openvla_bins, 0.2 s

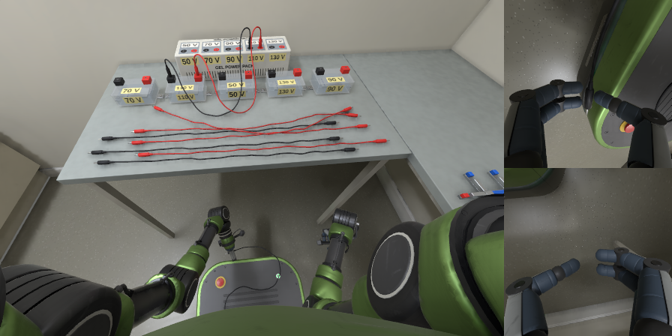R 346 352 868, -1 43 90, -9 -90 43, 21, tips 0 -19 130, 12 18 131, -12 18 131. L -99 416 940, 10 74 67, 37 60 -71, 14, tips 0 16 130, 12 -15 130, -12 -15 130. Base. Camera 1270, 0 -55 -84

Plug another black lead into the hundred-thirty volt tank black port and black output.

128 128 128 128 128 128 41 128 128 128 128 128 128 128 128 128 128 129 129 107 135 123 28 128 128 128 128 128 128 128 128 128 128 128 128
